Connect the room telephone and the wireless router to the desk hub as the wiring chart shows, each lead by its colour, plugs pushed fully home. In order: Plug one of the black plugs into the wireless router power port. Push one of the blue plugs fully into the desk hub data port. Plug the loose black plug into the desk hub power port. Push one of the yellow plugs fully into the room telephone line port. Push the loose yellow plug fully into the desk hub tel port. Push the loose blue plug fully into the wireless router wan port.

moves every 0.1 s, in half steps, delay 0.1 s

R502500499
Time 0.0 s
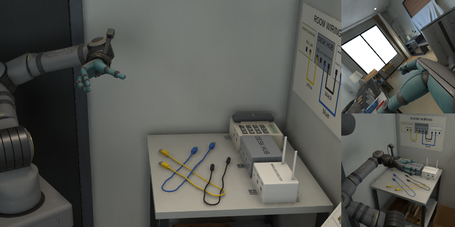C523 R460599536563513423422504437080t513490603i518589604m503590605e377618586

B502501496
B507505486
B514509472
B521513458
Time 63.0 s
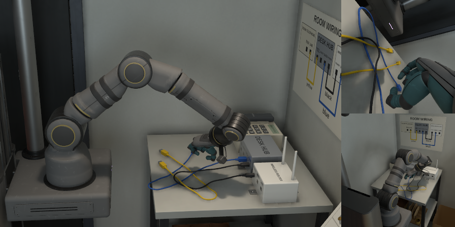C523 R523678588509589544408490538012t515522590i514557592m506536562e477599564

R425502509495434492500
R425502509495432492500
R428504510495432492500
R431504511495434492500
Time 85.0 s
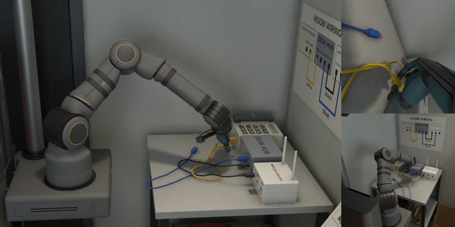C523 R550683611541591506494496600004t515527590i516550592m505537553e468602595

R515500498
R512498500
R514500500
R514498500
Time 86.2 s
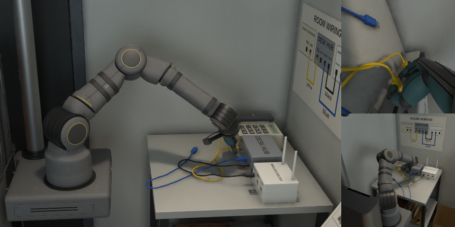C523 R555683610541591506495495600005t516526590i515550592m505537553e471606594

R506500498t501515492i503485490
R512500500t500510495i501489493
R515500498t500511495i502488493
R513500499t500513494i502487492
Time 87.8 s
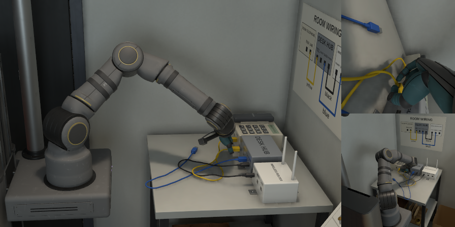C523 R551683610541591506495495600003t515527591i515550592m505536561e469603594

hold
R503498498t500503500
R506498498t500500499i501498499
R507498500t501506496i502492496m500500498
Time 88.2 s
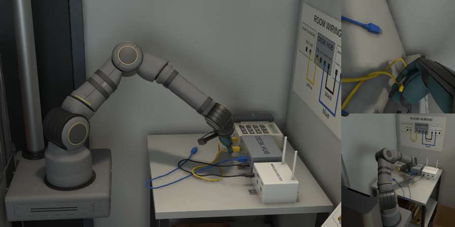C523 R551683610541591506495495600000t515530590i515547592m505536562e469603594

R509500499t501512493i503486492m500500497
R512500500t501514492i502486491
R516500499t501513493i502487492m500500497
R519498497t501511494i502489493
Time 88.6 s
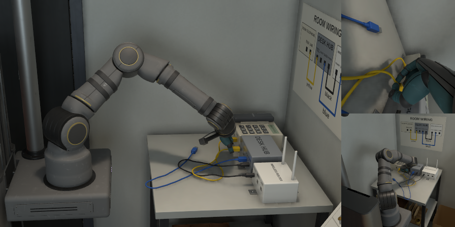C523 R552683610541591506495495600000t516531589i516545591m505536559e470604594

R521498496t500509496i501491495m500500497
R523498495500502500500t500507497i501492496
R519498497t499506498i500493497m500500497
Rt499505498i499494497
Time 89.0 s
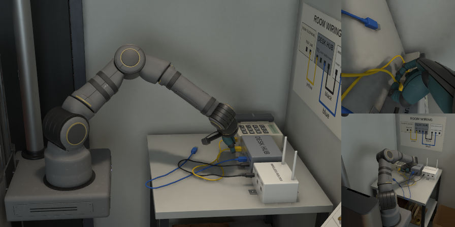C523 R554683610541591506495495600000t517531589i519544591m505536556e471605594

Ri498495497m500500498
Rt499504499i500496498m500501498
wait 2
R512496497t500505498i501495498
R505496497500500500500
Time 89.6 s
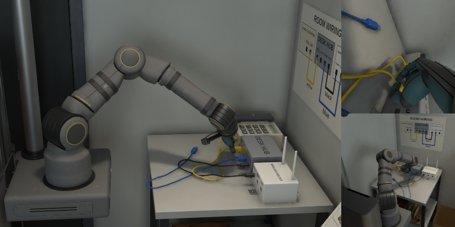C523 R553684610540591506495495600000t515530589i516544591m505537553e471605594

R500496496t500504499i500497498m500500501
R495498496500502500500t499501500i499502499m500499504
R495498496t499497501i499507500m500499507
Rt499496501i499507500
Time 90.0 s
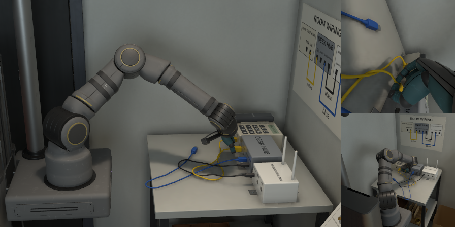C523 R553683610541591506495496600000t515530590i516547591m505537555e470604594

Rt500496501i499506501
Ri499503500m500500504
Rt500499500i500501500m500500502
Rm500500502
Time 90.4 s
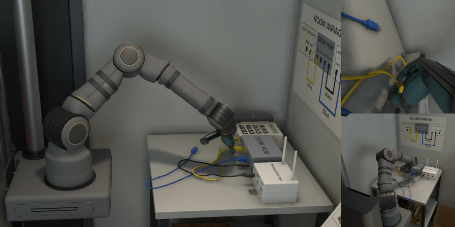C523 R552683610541591506496496600006t515526591i515553592m505536562e470604594

hold
Rt500499500
R494488499t499496500i499504500
R485472498
R469464500502486499500t500497500
R459470502501466497500
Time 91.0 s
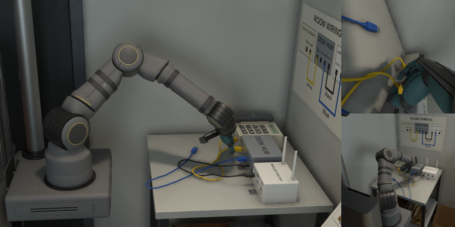C523 R551681610541591506496496600011t514523590i514557592m505536562e467601594

R452484507499448498500
R452494507499440498500
R453498508497436499500e512512500
R454500506497436499500e514516503
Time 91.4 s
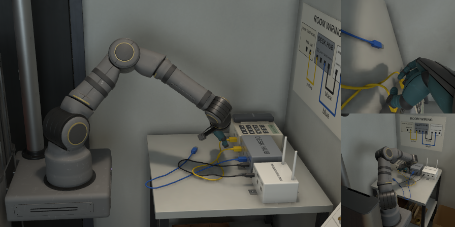C523 R544678611539591516470496595012t514522590i514557592m505536562e467600592

R453502508497436499500
R450504508499436498500
R447504510499436498500
R444504512499436498500
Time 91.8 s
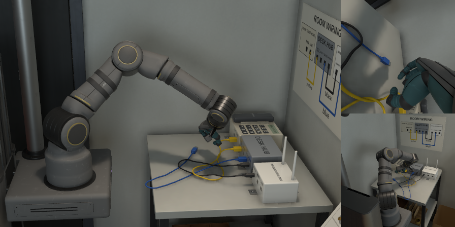C523 R534678613530590530432498573012t514522590i514557592m505536562e469602593

R444506512499440498500
R446508513499446498500
R458506508499458498500
R471504507498472501500
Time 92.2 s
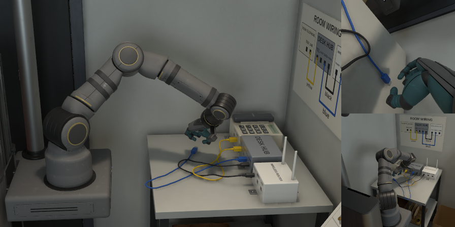C523 R523679616519590538411500545012t514522590i514557592m505536562e469603595

R485500502498484501500
R494500502
hold
hold
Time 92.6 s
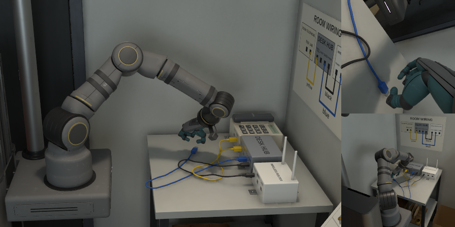C523 R520680617515591539407500536012t514522590i514557592m505536562e468603595

R502502499
R502514503
R505528511
R507542515
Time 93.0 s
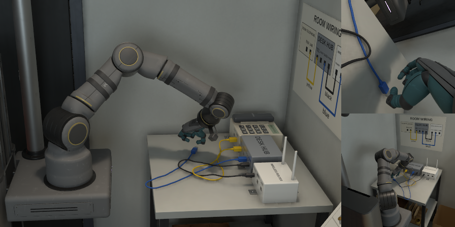C523 R521681617515591539407500536012t514522590i514557592m505536562e469604595

R507548515
R505544508
R503532505t500503500i500497500
R501518502t500505500i500495500
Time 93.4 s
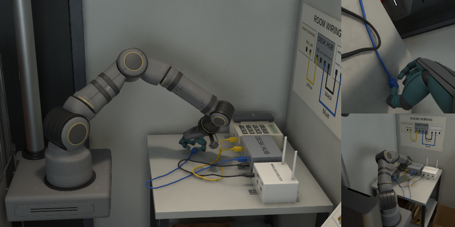C523 R522689620515591539407500536012t514522590i514557592m505536562e471608597

R500508500
Ri501495500
Ri501495500
Ri500497500
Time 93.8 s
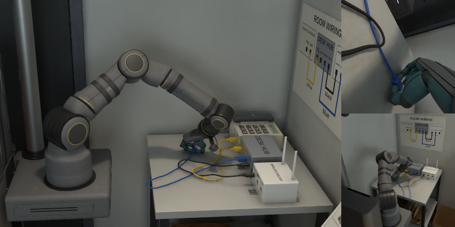C523 R522691620515591539407500536005t514526591i515552592m505536562e472609597

Rt501504497i501495497m500500499
Rt501511494i502489493m500500497
Rt502513493i503487492
Rt501509496i502491495m500500497
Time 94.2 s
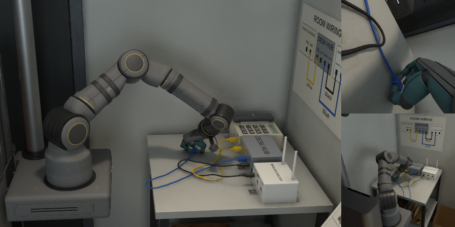C523 R522691620515591539407500536004t515527590i515551591m505536560e472609597

Rt500505497i501494497m500500497
hold
Rm500500497
Rt501508497i502492496
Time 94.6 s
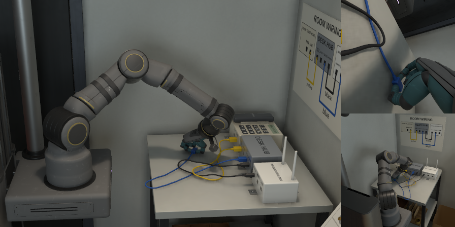C523 R522691620515591539407500536004t515527589i515550591m505536557e472609597

hold
Ri501492497m500500498
R501496497
R501480494
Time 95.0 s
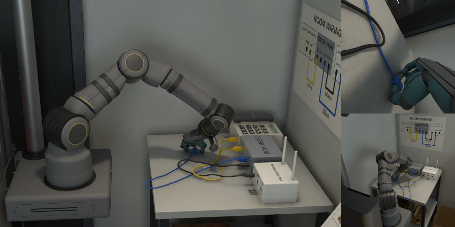C523 R522691620515591539407500536004t515527590i515550592m505536554e472609597

R504462488500502500500m500501499
R513448468501518502500
R521446447501536502500
R531454426501550502500e489466471
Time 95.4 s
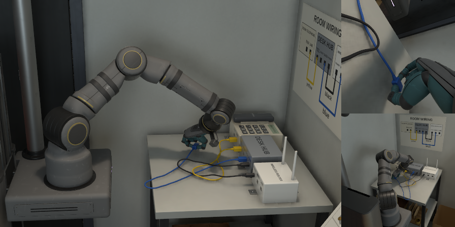C523 R524683615518591538410500544004t515527590i515550592m505537553e470605594

R537464413500556500500t501509496i502491495m500501499e493470471
R542478398500558500500t501511495i502489494e506482468
R547488387501556502500t501512494i502488493
R549494383501556502500t502514493i503486491
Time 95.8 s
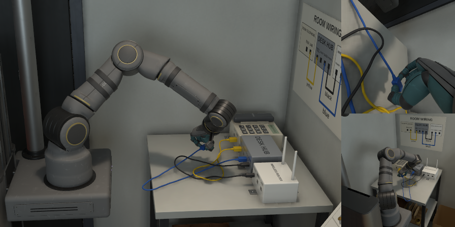C523 R531679598530591530431499572005t515527590i515550592m505538553e471601589

R549498383500556500500t501512494i502488493
R548500385500556500500t501508497i502491496
R549500386500556500500i502492496
R545500396500556500500
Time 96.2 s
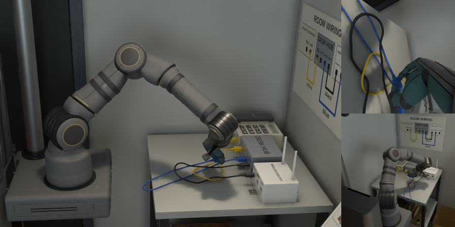C523 R540678578537591518459498591005t515527590i516550592m505538552e475601581

R544500408500554500500
R539506430500544500500
R539510449500532500500
R532512472500518500500
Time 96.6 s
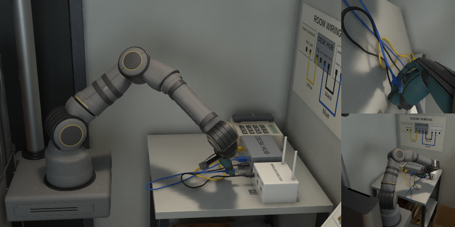C523 R547679563541591507487498599005t515527590i516550592m505538552e478603577

R523510488
hold
R504502500
hold
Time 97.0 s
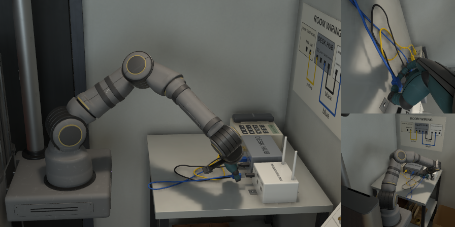C523 R550681562541591506490498599005t515527590i516550592m505538552e480605576

hold
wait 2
R511504491502502499500
R523510483503504498500
R531514478
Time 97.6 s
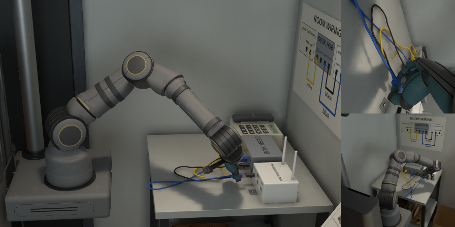C523 R551681561542591506491498600005t515527590i516550592m505538552e481606575

R532514480503504498500
R526510486
R519504493
R516500499
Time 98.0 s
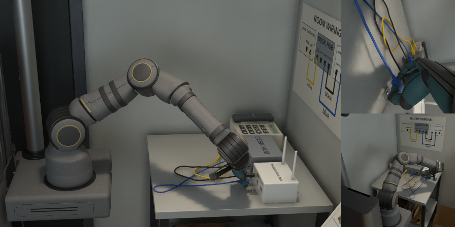C523 R556684558542590507493496600005t515527590i516550592m505538552e484610572

R514498500
R514500500
R514500500
R510500501
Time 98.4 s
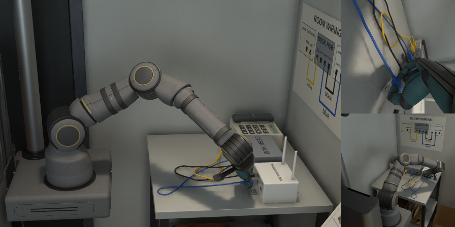C523 R559683558543590507493496600005t515527590i516550592m505538552e485611571

hold
R503498501i500491495
Rt501510495i501489493
Rt502512494i502488492
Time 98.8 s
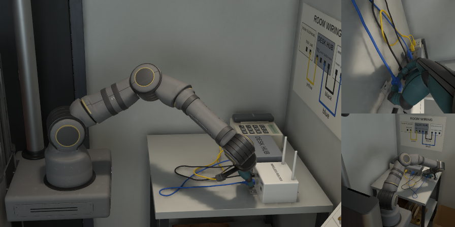C523 R560683558543590507493496600005t515527590i516550592m505538552e486612571

R503500498t502515493i503486491
R507500500t502517491i504484489
R513500501t501513494i502488492
R514500500i502487492
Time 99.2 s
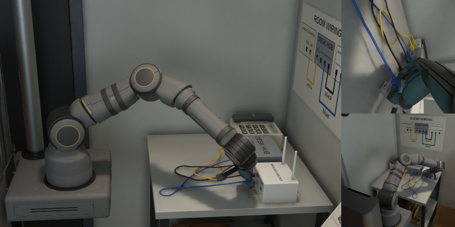C523 R560683559543590507493496600005t516527590i515550592m505538552e486613571

R513500499t500511495i502489494
R509502499t499504498i500496498
R507500500t499499500i499500500
R504500500t499498500i500501500
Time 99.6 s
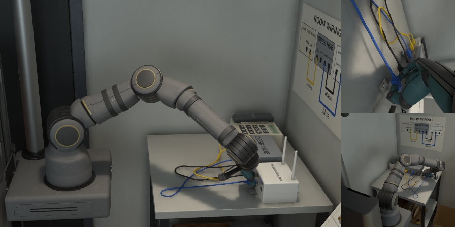C523 R562683559543590507493496600005t517526590i515550592m505538552e486613570

R500500500t499498500i500502500e502504506
R489500498t500498500i500503500
R479500497t500498500
R469500496t500499500
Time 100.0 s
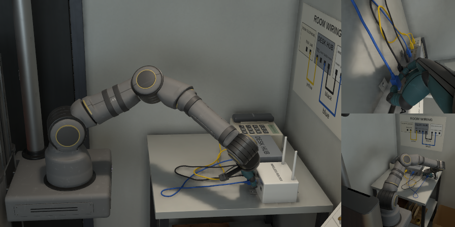C523 R561683558543590507493496600008t516524590i515552591m505538552e486613571

R467500497t499503500i500501500m500498510
R475500497t499505500
R486498497
Rt499504500
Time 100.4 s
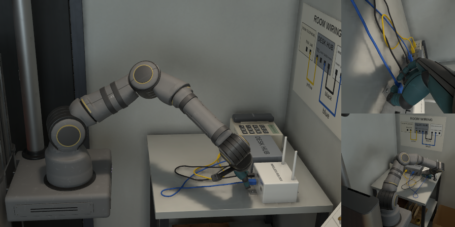C523 R556683558543590507493496600005t515526590i515553592m505536561e484610573

hold
R503500501
R504500500t500502500
R507500500t500502500
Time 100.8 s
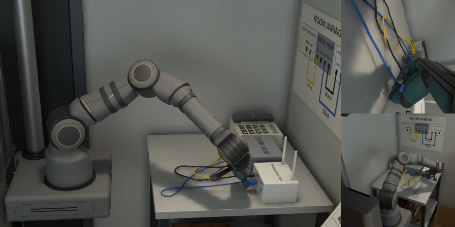C523 R556683558543590507493496600003t514529590i515553592m505536562e484610573

R509498499t501502498i501496498m500500499
R512498500t500499500i500498500m500501500
R512498500t500501500i500496500
R514500500i500496501m500500501
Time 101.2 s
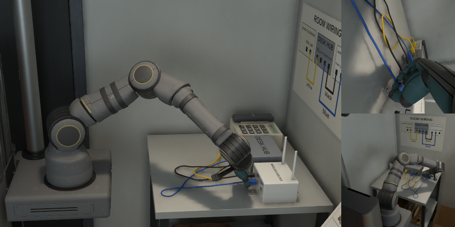C523 R557683558542590507493496600000t516531590i515551591m505536562e485611572

R519500500t499503499i500496499m500500499
R521500499t500510494i501491495m500500497
R518500498t501516490i503487491
Rt501517490i503486492m500500497
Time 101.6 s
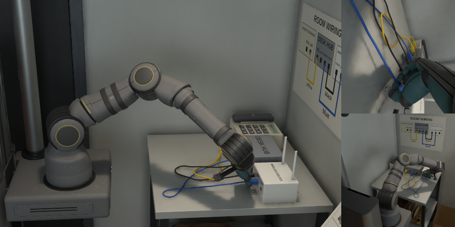C523 R558683558542590507492496600000t516531590i516548590m506537560e485612571

Rm500500497
hold
Rm500500497
hold
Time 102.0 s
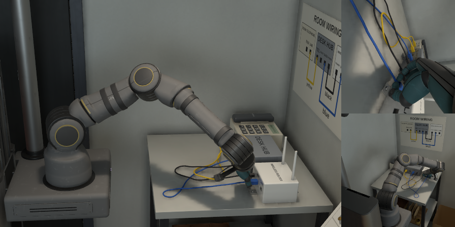C523 R558683558542590507492496600000t516532590i516548590m506537557e486612571

hold
R510500501m500500498
R503500501m500500498
R498500501t500512493i501490495m500500501
R496500500t499502498i500498500m500500505
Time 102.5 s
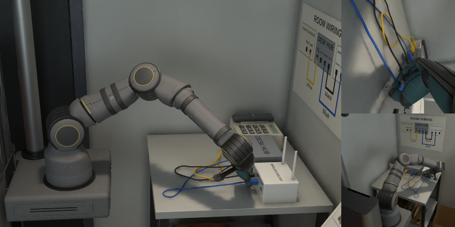C523 R558683558543590507493496600000t516533590i518547590m506537554e485612572

R496500500501500502500t498494500i497505501m500501506
Rt498493501i495507502m500500505
Rt499494501i497507501m500500504
R500498500i499503501
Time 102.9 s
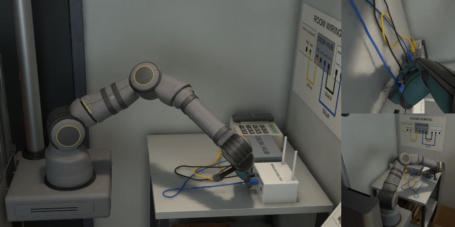C523 R558683558542590507493496600004t515527590i515552592m506537560e485611572

Rt500499500
Ri500499500
hold
R500498500t500497500i500502500
R493484500t499492501i499508499
R485466498t499487500i498513499
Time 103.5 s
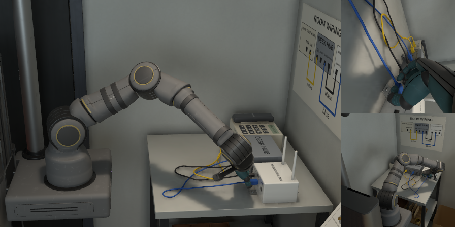C523 R558683558542590507493496600009t514524590i515554592m506537562e485611572

R467442497500508500500t498488501i498512500
R454426498497516499500t499492500
R436418507496524500500
R425420517494528502500t500499499e401414539
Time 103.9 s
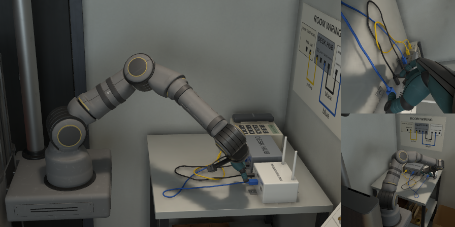C523 R552673558543590504499497600028t513511591i513567592m506537562e476600576

R419430525497528502500
R422442530497524502500
R436458526498520501500
R453472520498514501500
